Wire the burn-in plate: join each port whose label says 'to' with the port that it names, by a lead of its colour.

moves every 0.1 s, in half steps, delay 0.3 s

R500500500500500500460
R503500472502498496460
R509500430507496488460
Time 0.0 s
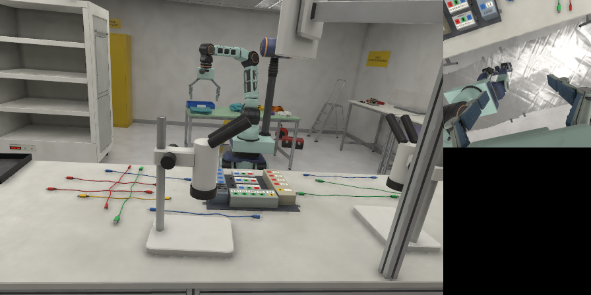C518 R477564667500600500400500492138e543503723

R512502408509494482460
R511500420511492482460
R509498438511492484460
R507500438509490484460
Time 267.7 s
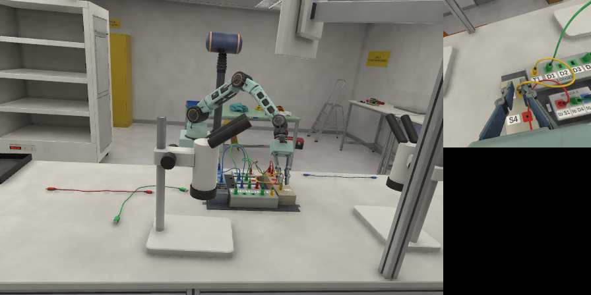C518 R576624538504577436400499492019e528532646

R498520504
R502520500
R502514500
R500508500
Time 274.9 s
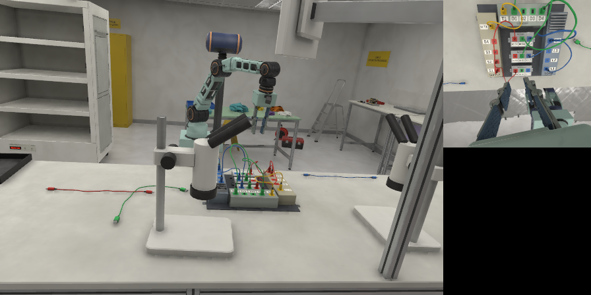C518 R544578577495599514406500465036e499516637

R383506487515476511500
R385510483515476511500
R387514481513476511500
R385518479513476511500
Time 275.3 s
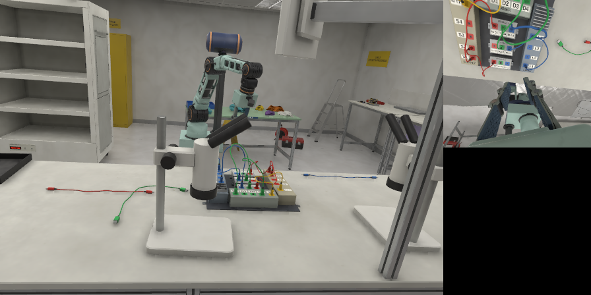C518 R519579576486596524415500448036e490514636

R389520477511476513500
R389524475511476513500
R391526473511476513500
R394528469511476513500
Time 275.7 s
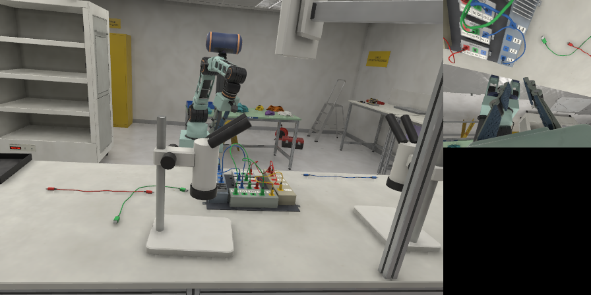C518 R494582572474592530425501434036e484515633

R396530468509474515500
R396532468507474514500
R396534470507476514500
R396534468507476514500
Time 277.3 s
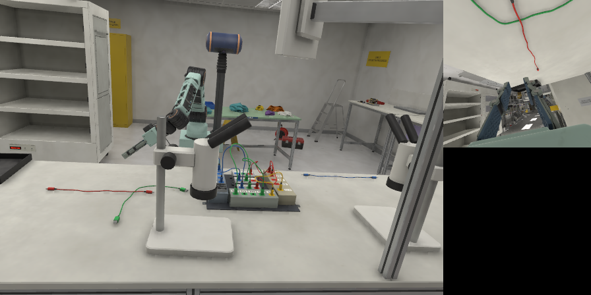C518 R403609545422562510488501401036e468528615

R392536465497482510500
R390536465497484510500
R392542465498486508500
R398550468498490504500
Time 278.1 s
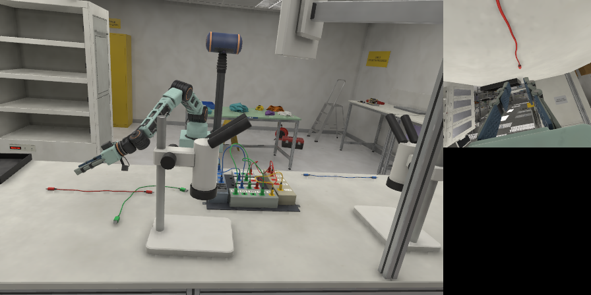C518 R356627531414551492510502401036e451546604

hold
hold
hold
hold
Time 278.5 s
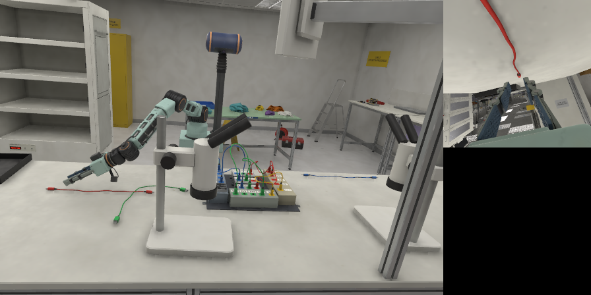C518 R347637529414550491511501401036e445558600

hold
R486502495500500500497
R470506492
R458512491500502498500
R453514489
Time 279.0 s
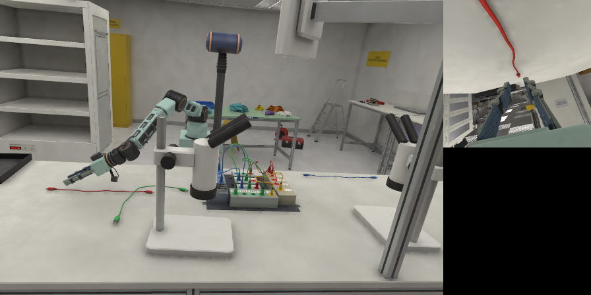C518 R348637528414550490511500401036e445558600

R451518489500502500500
R455524489500502500500
R464528494
R478526497
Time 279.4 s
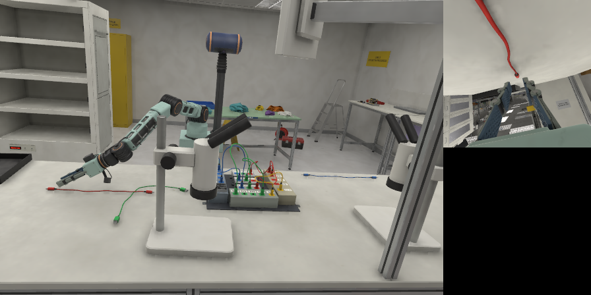C518 R340639526414550491510500401033e439565600

R490518497
R498510498
hold
R500506500
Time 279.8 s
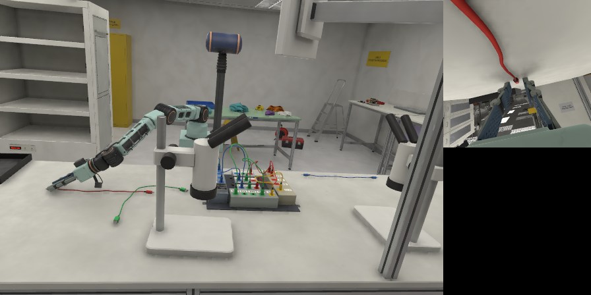C518 R332644525414551493509500400033e432576600

hold
R500506500500500500467
hold
hold
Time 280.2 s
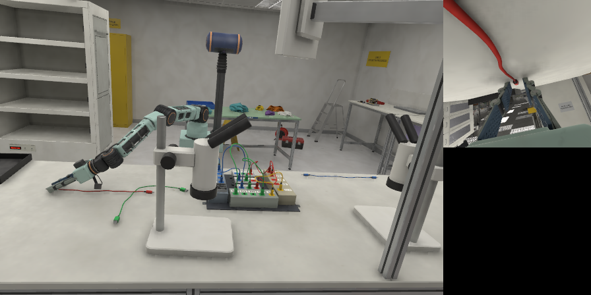C518 R331645525414550492509500400033e432577600

hold
hold
hold
hold
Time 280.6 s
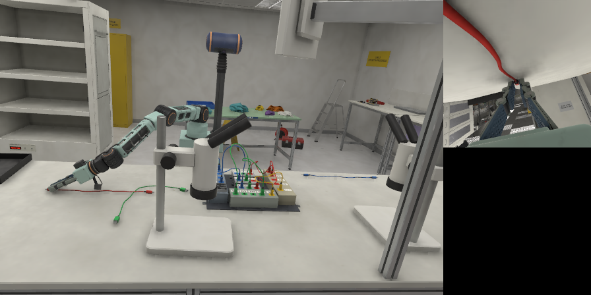C518 R331645524414550492509499400013e432577600

hold
R500494504
R504482504502502498500
R522456503500500496500
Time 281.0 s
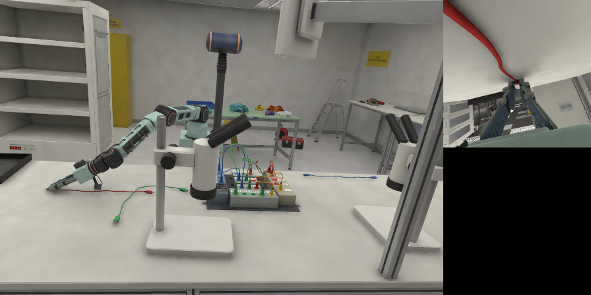C518 R331645524414550492509499400012e432577600

R544436505500500494500
R564420508500502494500
R574418509502502492500
R581418511503502490500
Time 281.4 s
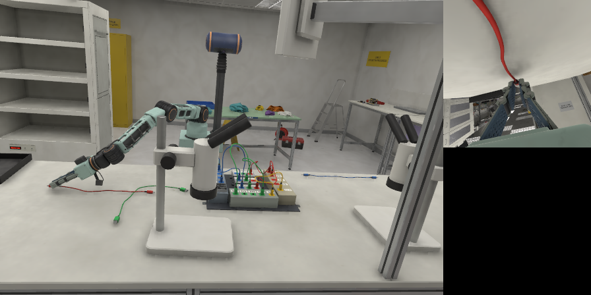C518 R334639525414551492509500400012e434572600

R585416513503502490500
R589414512503502490500
R592414510501502490500
R589416512501502488500
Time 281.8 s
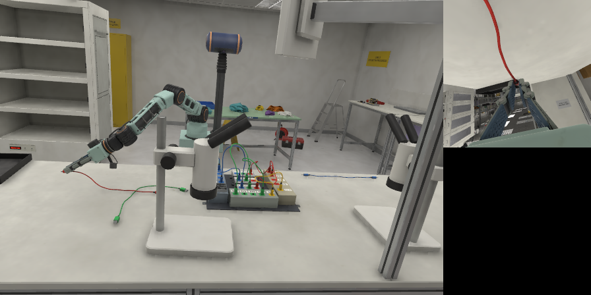C518 R351622527418556492510500400012e442551604

R591416512503502488500
R591414512503502490500
R594414510503502490500
R587416511503500490500
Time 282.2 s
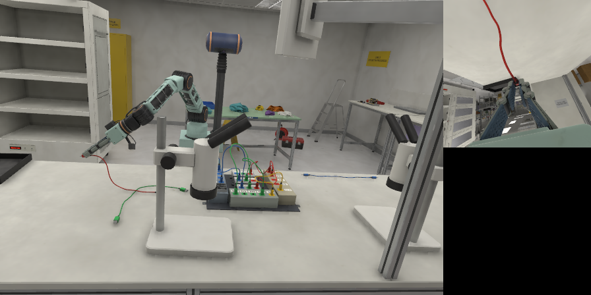C518 R371603530422562492509500400012e451534612

R584416509500500492500
R574416509498500494500
R568416508496498494500
R560412508494494496500
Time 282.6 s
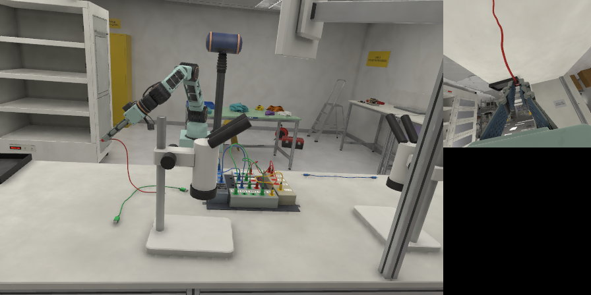C518 R390584533426567493510500400012e458523620

R552408507494494500500
R544406507494494502500
R536406504494494504500
R526406504492494503500
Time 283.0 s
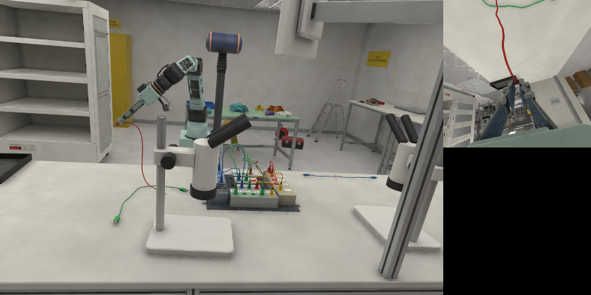C518 R403568534429569489512497401012e462516628

R520408503492492503500
R512414501492492505500
R506422500494494508500
R502426500494494508500
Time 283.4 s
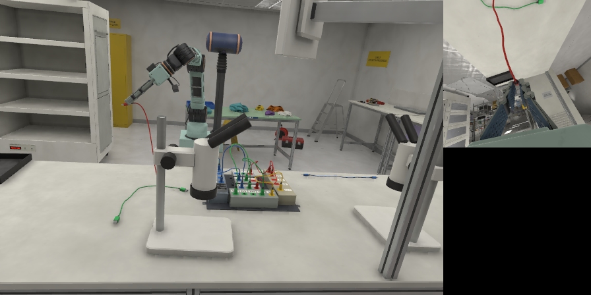C518 R412545536428567481518491402012e465512634

R500434500494494506500
R500440500494496506500
R500448500496496504500
R500458498498498504500
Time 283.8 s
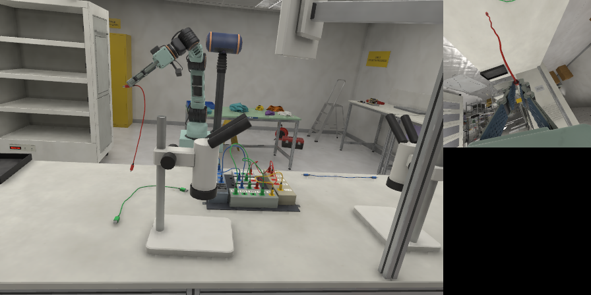C518 R413528536427563474523487404012e466510637

R500466500
R500480498
R500486498
hold
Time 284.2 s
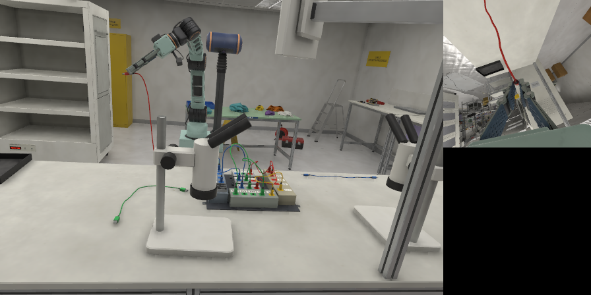C518 R413518536426560471526485405012e467510637

hold
hold
hold
B500502500
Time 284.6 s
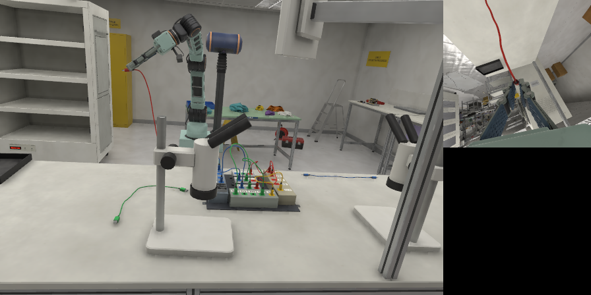C518 R413515536425560471526485404012e467511635

B500505500
B500510500
B501515499
B501520499
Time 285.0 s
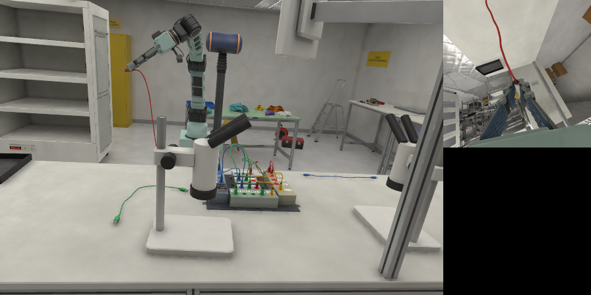C518 R413515536425560471526485404012e467511635

R502500500 B501524499
B500527499
B501530498
B501533498
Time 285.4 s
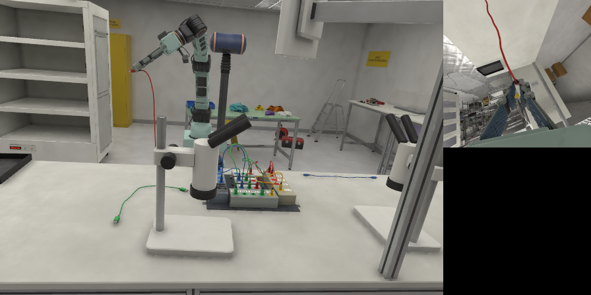C518 R420515537425560471525485404012e473511635

B501535498
B501536499
B501538499
B501537498
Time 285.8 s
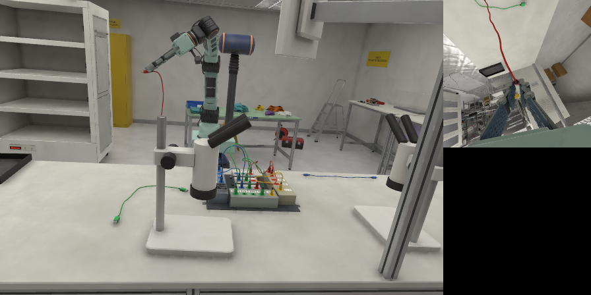C518 R431515538425560471525485404012e486511636

B501536498
B501536498
B501534499
B501531499
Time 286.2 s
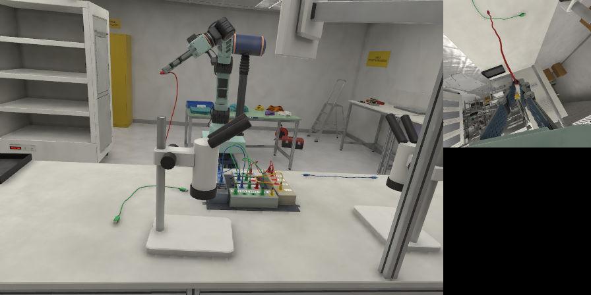C518 R448515539425560472524485404012e501511638

B501528499
B501525499
B501522499
B500517499
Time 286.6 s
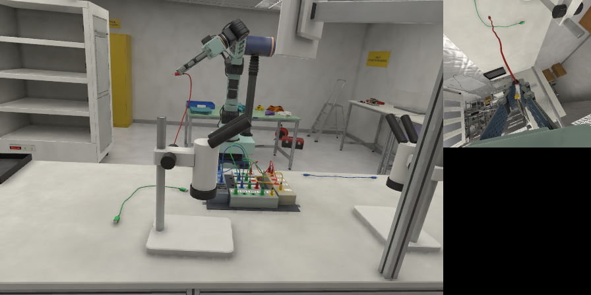C518 R462515540425560472524485404012e516511638

B500513499
B500508500
hold
hold
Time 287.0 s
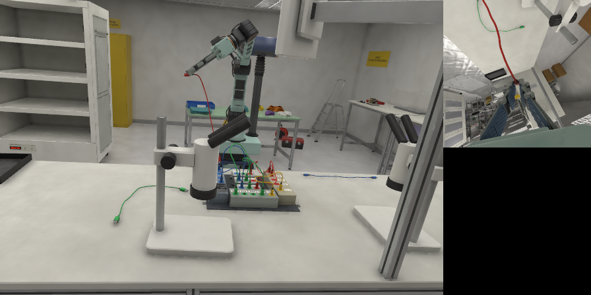C518 R471515541425560472524485404012e525511639

hold
hold
hold
hold
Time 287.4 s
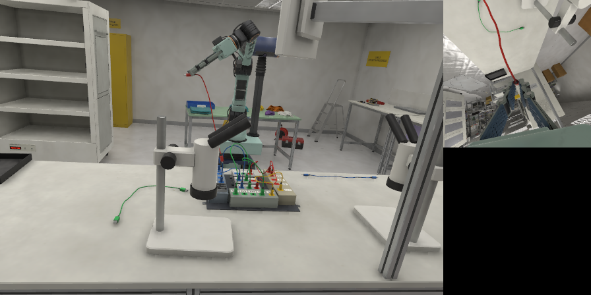C518 R472515541425560472524485404012e527511639

hold
hold
hold
hold
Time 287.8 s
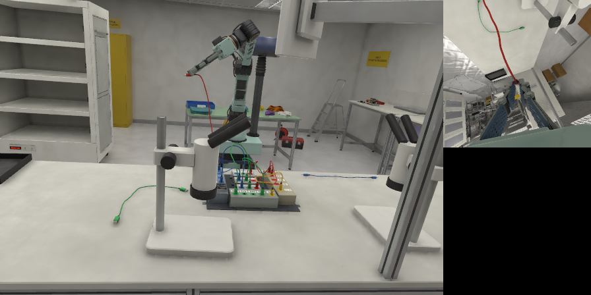C518 R472515541425560472524485404012e527511639

hold
hold
hold
hold
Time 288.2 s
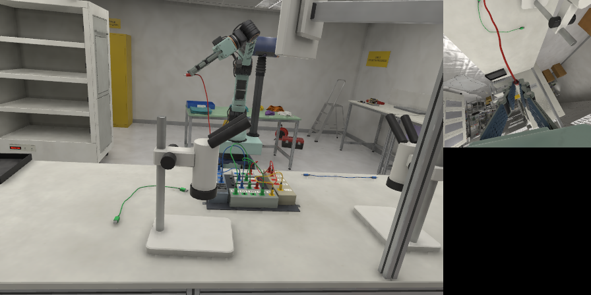C518 R472515541425560472524485404012e527511639

hold
hold
hold
hold
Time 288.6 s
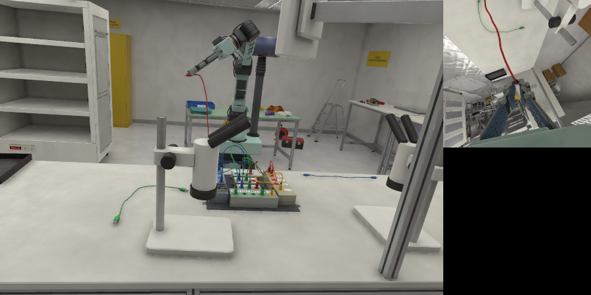C518 R472515541425560472524485404012e527511639

R500500500500498498500
R500498500500498496500
R498496502502496492500
R502494500502494490500
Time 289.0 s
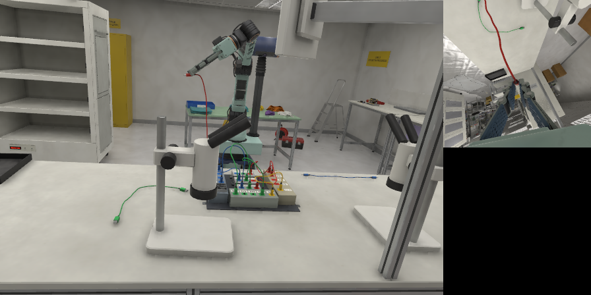C518 R472515541425560472524485404012e527511639

R508486502500494490500
R516480507498496490500
R530474511494496490500
R541474516492496490500
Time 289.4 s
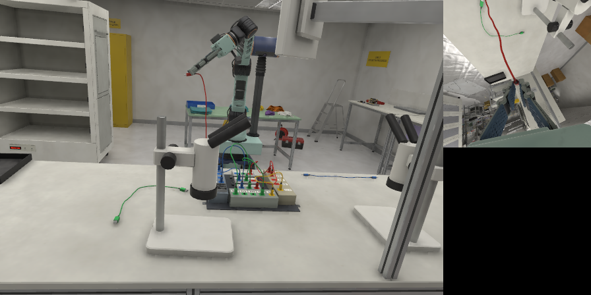C518 R472514541430565470526485405012e526512638

R555468520488496491500
R567468523484496491500
R579466529485498487500
R593466534483498485500
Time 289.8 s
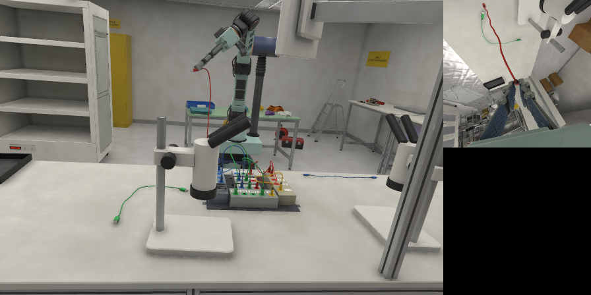C518 R479509544436568465528478406012e526511639

R609470535481500485500
R620474541479504483500
R630482544479508481500
R638494546481510479500
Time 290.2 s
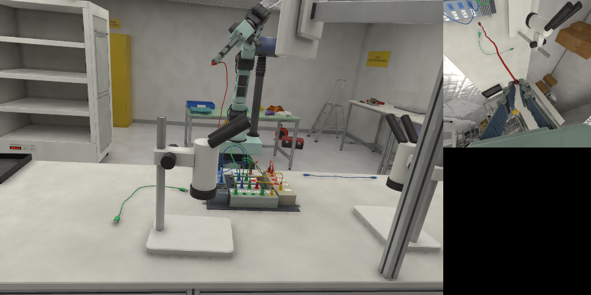C518 R494502549441568456528466410012e530505651

R646508544483512475500
R644522544485514469500
R642536542491516466500
R640548542498516462500
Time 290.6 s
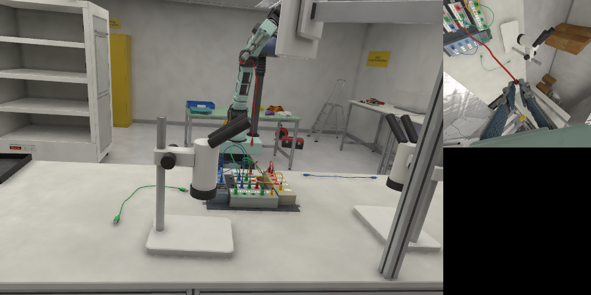C518 R522499559448567448518449416012e535501663

R636562540504518458500
R633572538508520454500
R633580536512522452500
R631584536514524453500
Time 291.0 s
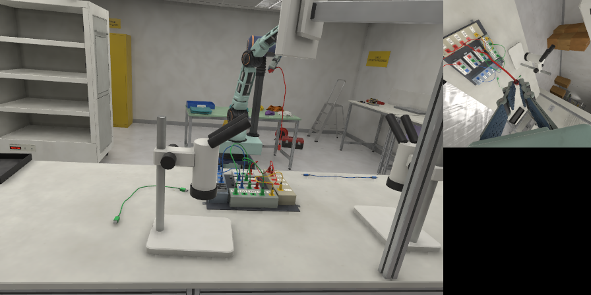C518 R557507570461576448492440420012e540501665

R635582534518526451500
R635576534520526451500
R637572534522528451500
R635570534524530453500
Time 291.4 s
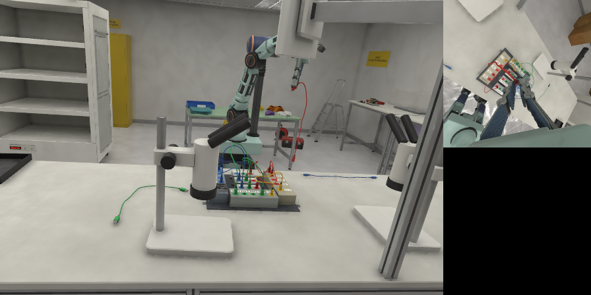C518 R585524578481589459460455420012e545503662

R623566529526528457500
R609564525526526463500
R589562522521524469500
R571558519519524473500
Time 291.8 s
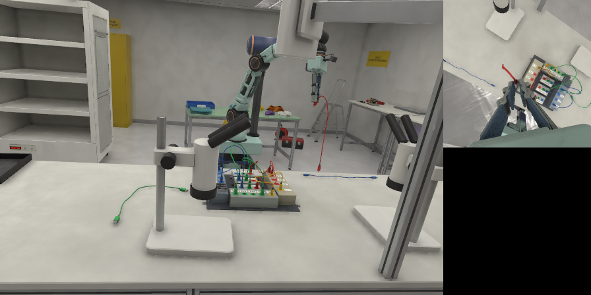C518 R614539586506597476433486427012e550505657

R547552514517522479500
R532550509515520483500
R510548504513520489500
R488548503512520493500
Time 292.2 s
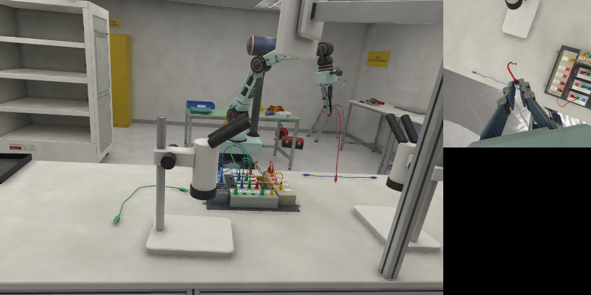C518 R630550590522597488422510438012e552507654

R462548498508520496500
R442548494504518502500
R424548491502518506500
R413548486500520508500
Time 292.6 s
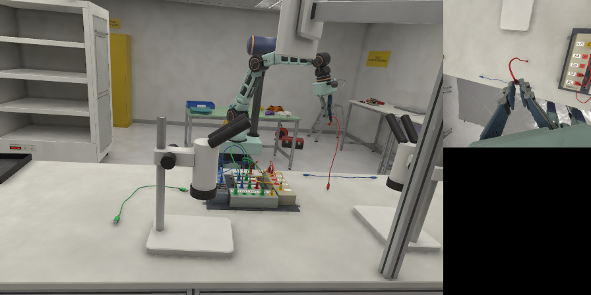C518 R632563592529595494414523454012e550506655

R405544484500522508500
R401540484500526510500
R401534482498530510500
R403530480493532512500
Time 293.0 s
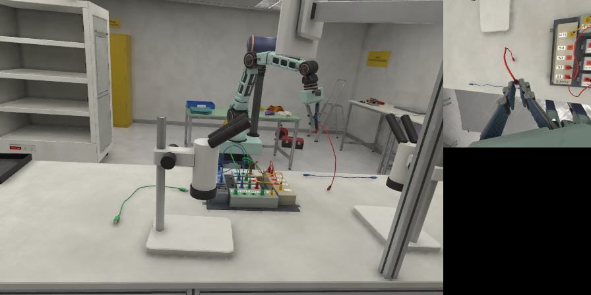C518 R616573590525596490408521468012e543503661

R401528478491534512500
R403526476489536512500
R405526476485536511500
R407530476483534513500
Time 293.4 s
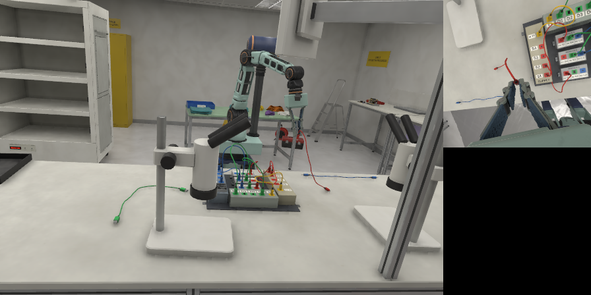C518 R594581586515597483401513489012e538500669

R411536476483532513500
R417540476485530513500
R423544477485530513500
R429550479483528513500
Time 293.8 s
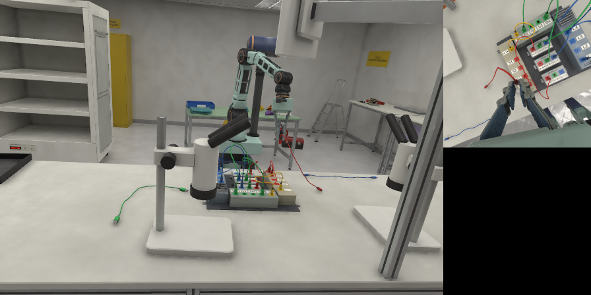C518 R574588580501596470401506514012e535499675

R437558481482524511500
R447568484484520509500
R464582488488512505500
R480596493492506504500
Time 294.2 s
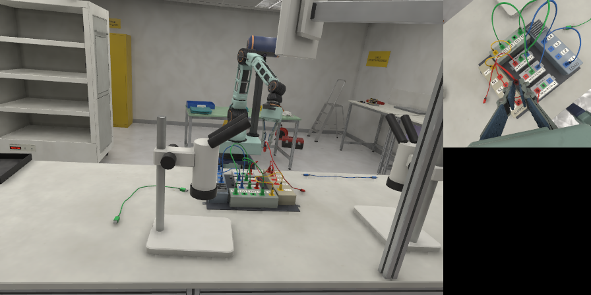C518 R557598575485591461406500535012e534499675

R492598498
R498590502e519518439
R500566502
R500538502
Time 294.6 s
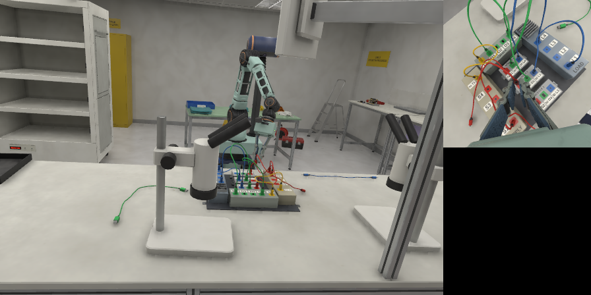C518 R550616573479587455409500542012e537500667

R502516502
hold
R500500500
hold
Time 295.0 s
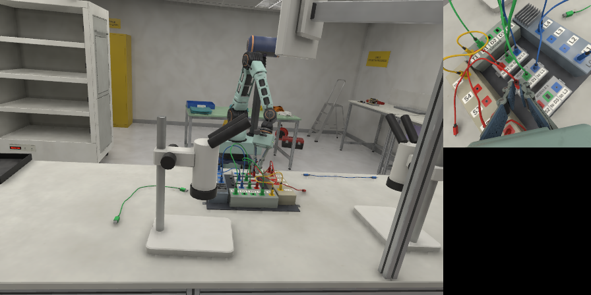C518 R550628573479587455409500542012e540503657

hold
hold
hold
hold
